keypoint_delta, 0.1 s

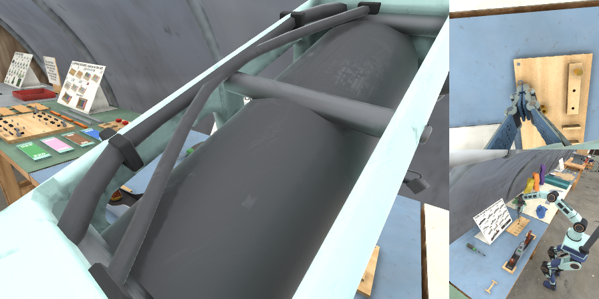R 314 397 443, -1 100 0, -43 0 -90, 0. Base. Camera 423, 2 41 91, 100 -4 0

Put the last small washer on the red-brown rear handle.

R502501502500499501498499502 B500500500
